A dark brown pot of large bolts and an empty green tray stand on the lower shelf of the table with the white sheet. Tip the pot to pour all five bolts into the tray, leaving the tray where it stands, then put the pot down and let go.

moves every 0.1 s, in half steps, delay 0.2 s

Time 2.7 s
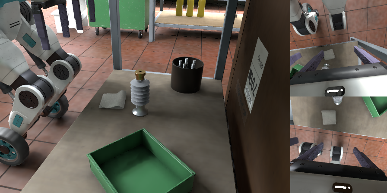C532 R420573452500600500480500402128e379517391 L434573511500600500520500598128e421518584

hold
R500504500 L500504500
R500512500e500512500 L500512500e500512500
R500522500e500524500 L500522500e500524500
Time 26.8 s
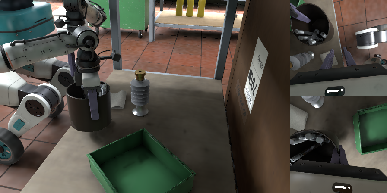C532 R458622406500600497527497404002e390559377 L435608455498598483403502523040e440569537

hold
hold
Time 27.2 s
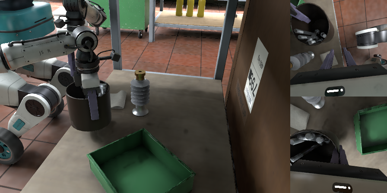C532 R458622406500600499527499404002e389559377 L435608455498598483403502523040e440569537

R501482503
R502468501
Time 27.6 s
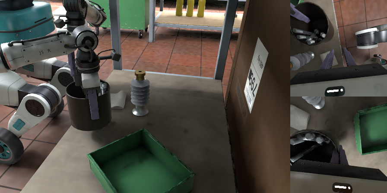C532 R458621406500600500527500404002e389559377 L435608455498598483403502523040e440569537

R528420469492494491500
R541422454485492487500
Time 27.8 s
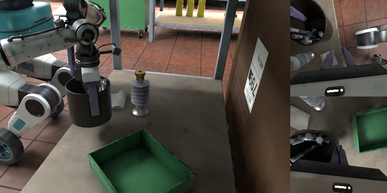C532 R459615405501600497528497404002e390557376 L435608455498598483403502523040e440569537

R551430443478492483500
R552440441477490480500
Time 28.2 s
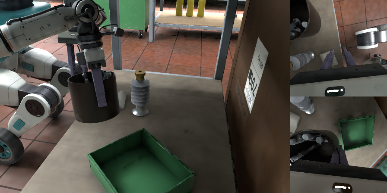C532 R469601394513597479532476408002e394551375 L435608455498598483403502523040e440569537

R561456433478492483500e510476495
R557462430476494482500e508482496
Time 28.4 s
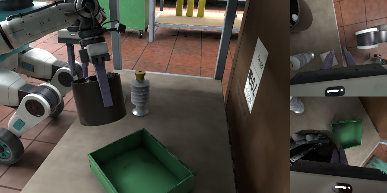C532 R475597386520593469533464413002e395549374 L435608455498598483403502523040e440569537

R559466430476494482500e507488498
R558468434476492482500e504492499
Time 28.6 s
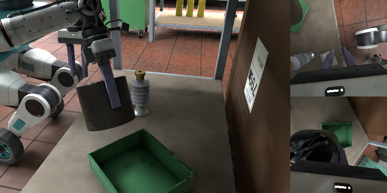C532 R482593379528587460533452419002e396547374 L435608455498598483403502523040e440569537

R555472438478492483500e503494499
R552476441478492483500e503494499
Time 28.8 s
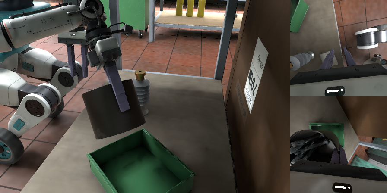C532 R489591371535579450531440426002e397546374 L435608455498598483403502523040e440570537

R550478440476494482500e502500501
R548478441475494480500e503504503
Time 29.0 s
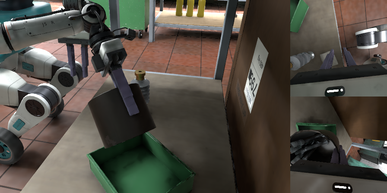C532 R495589364542571444528431434002e397546374 L435608455498598483403502523040e440569537

R540484452475496480500e503508505
R533490460475496480500e504512508
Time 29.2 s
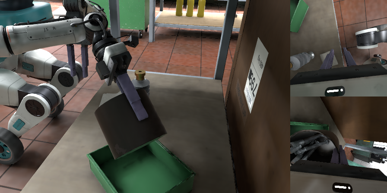C532 R500587357549560437524421443002e397547374 L435608455498598483403502523040e440570537

R523494472474498482500e503516509
R514498481475500480500e504524514
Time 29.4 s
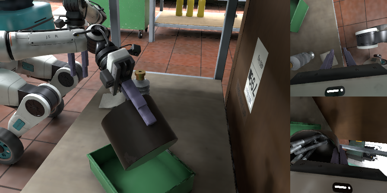C532 R505587352554549431517414452002e397548375 L435608455498598483403502523040e440569537

R506502495475500480500e503528516
R497504503473500479500
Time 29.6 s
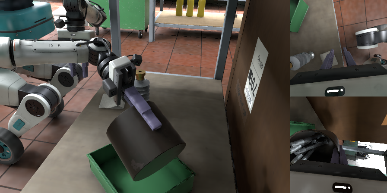C532 R507588349558537427511408462002e397550376 L435608455498598483403502523040e440569537

R488502513473500479500
R480500523473500479500
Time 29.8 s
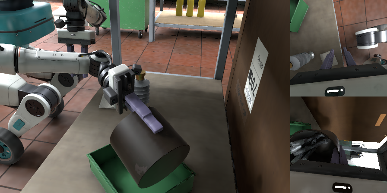C532 R508589348560524424503404472002e397554378 L435608455498598483403502523040e440570537

R478488531469500478500
R474482538469500478500e508530528
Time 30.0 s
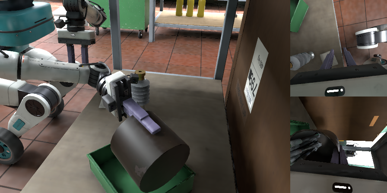C532 R506591350562512422496402482002e397557380 L435608455498598483403502523040e440570537

R483478522471502478500e516524530
R504472493473502479500e529518534
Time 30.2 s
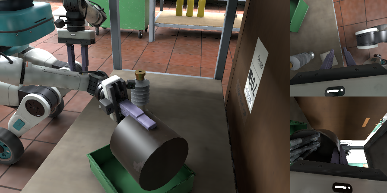C532 R504590354562498422488401493002e397561383 L435608455498598483403502523040e440570537

R526472464478500483500e539510535
R540474445487498490500e544498535
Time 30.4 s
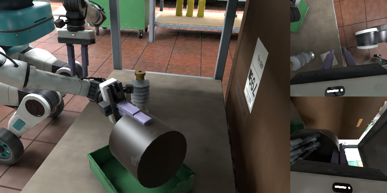C532 R503589355561485422480402503002e398563386 L435608455498598483403502523040e439569537

R536478451e538494525
R518482474498500499500e522496509
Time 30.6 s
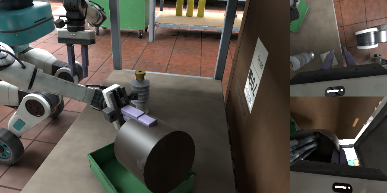C532 R506587350560477423475404510002e401564390 L435608455498598483403502523040e439569537

R504486495498500499500e510500501
R497490503e506504500
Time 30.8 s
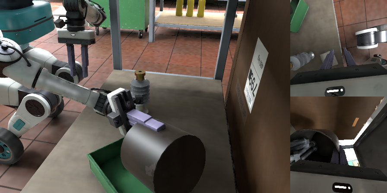C532 R510585345560475424474404511002e405563393 L435608455498598483403502523040e439569537

R493488508493500496500e507508504
R490490513491500495500e508512509
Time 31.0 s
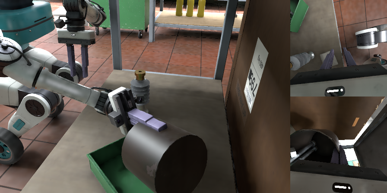C532 R510585345559475423474404511002e406563393 L435608455498598483403502523040e439569537

R486492517490498493500e507512511
R483492520490498493500e507512513
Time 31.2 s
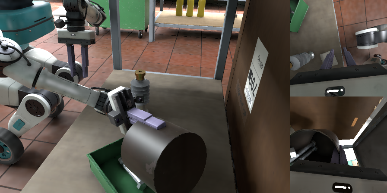C532 R509584346559473424473405513002e405563393 L435609455498598483403502523040e439569537

R483494522489500495500e508514513
R483496522487500494500e509514511
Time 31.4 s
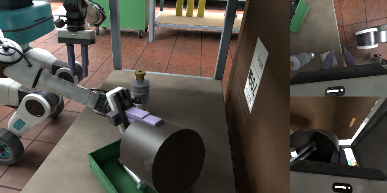C532 R508584348559469425470406515002e405564394 L435608455498598483403502523040e439569537

R486496517487500494500e508514509
R494494506491500495500e506506506
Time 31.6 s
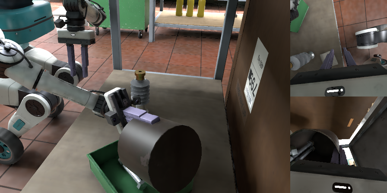C532 R506584351558464427468407520002e405565395 L435608455498598483403502523040e439569537

hold
R500498500
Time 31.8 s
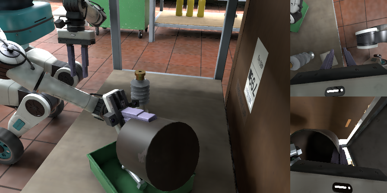C532 R505584352557461428467409523002e405566396 L435608455498598483403502523040e439569537

hold
hold
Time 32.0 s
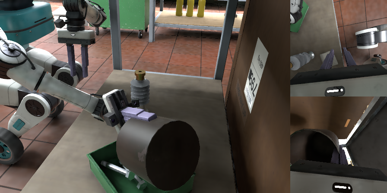C532 R505583352557460428466409524002e406566396 L435608455498598483403502523040e439569537

hold
R505490491505500504500
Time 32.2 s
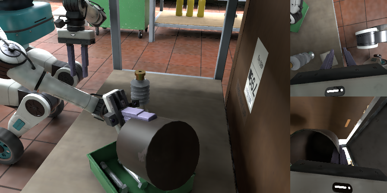C532 R505584352557461428466409523002e406566396 L435608455498598482403502523040e439569537

R512484481512502510500
R518478468517502514500
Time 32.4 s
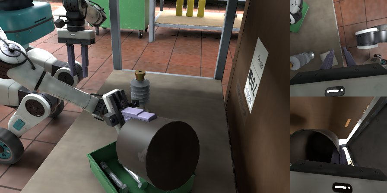C532 R505584352557461428467408523002e406566396 L435608455498598482403502523040e439569537

R524480463522500515500
R528484458526500518500
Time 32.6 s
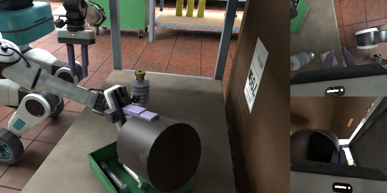C532 R507582350558469425472405517002e405564392 L435608455498598482403502523040e439569537

R529492461526500518500
R526498462526500518500
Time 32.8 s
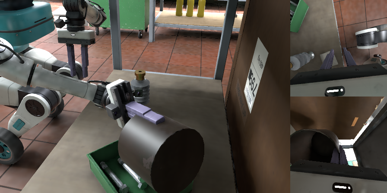C532 R510580345560481422479403507002e403561388 L435608455498598482403502523040e439569537

R523496465528500519500
R516490476528498519500
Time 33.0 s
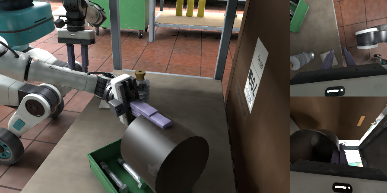C532 R513580341561495421487401497002e403557384 L435608455498598482403502523040e439569537

R508484488528498519500
R497484503525500520500
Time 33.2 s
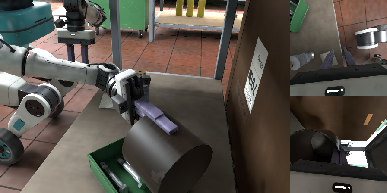C532 R515580337560509421495401485002e403554382 L435608455498598483403502523040e439569537

R488484517526500518500
R475490534528500519500e488470477
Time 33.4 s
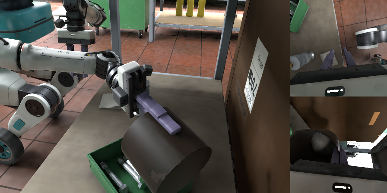C532 R516579336560522423503403474002e402550380 L435608455498598483403502523040e439569537

R463496545528498519500e486474477
R454506561527498521500e483482480
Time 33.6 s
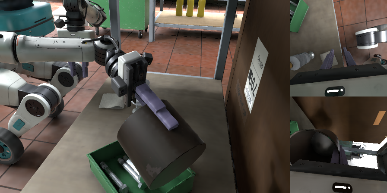C532 R514578339557535426510407464002e401547378 L435608455498598483403502523040e439569537

R444514571527498521500
R439522582527498521500
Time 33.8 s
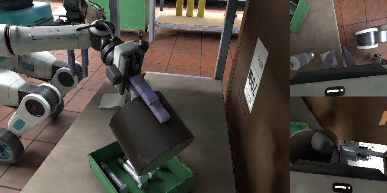C532 R509578345555548431518413454002e400544375 L435608455498598482403502523040e439569537

R434530584529500522500
R436536585529500522500
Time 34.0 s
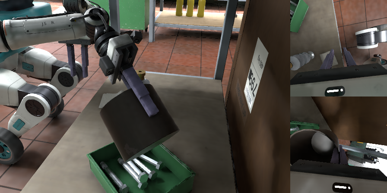C532 R503579353551559438526420446002e397543373 L435608455498598483403502523040e440570537

R437540583529498522500
R440546580528498523500
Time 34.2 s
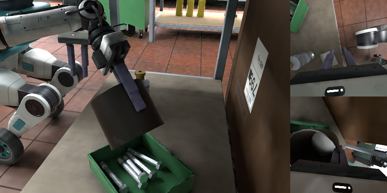C532 R496583363546570445533429437002e396543372 L435608455498598482403502523040e440570537

R441550576528500523500
R446556573528500523500
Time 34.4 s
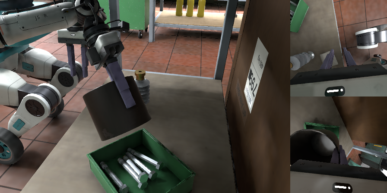C532 R489587372541579454539439431002e394543371 L435608455498598482403502523040e440570537

R447558569528500523500
R451560564528498525500
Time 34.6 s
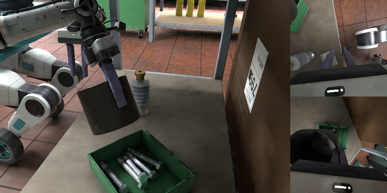C532 R483593380534586463544451425002e394545372 L435608455498598482403502523040e440570537

R456560560528498523500e505514510
R462560553530498524500e505514510
